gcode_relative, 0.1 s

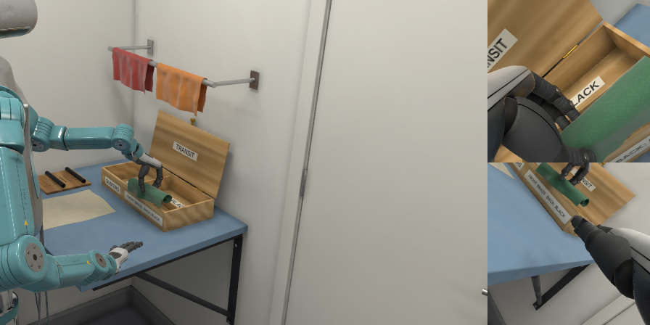R 331 -158 819, 31 28 -91, 67 62 42, 30, tips 56 104 75, 26 143 97, 4 154 102. L 545 202 913, -1 0 -100, -97 -24 1, 35, tips 15 -16 125, 22 -65 126, 5 -65 126. Base. Camera -52 -1382 1675, 49 80 -36, 87 -49 9

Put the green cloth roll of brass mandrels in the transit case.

T1 G91 G1 X0.0 Y0.0 Z0.0 A0.0 B0.0 C0.0 S29.7
T2 G91 G1 X6.5 Y3.2 Z-0.5 A-0.1 B-0.4 C-0.2 S18.6
T2 M100 (middle) 0.5 0.9 0.2
